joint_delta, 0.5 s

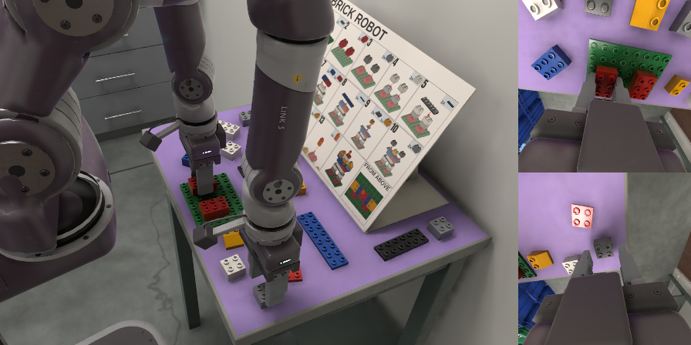R joints 18 30 39 117 4 -5 -13, 299 -266 42, 0 -1 -100, -15 -99 1, 45. L joints -35 40 30 102 0 8 23, 333 -3 31, 0 0 -100, -20 -98 0, 30. Torso joints 751. Base. Camera 40 -610 649, 43 61 -67, 83 -56 2

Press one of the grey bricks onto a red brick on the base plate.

R500540519465486475515500 L502507500492504499494470 B500500500
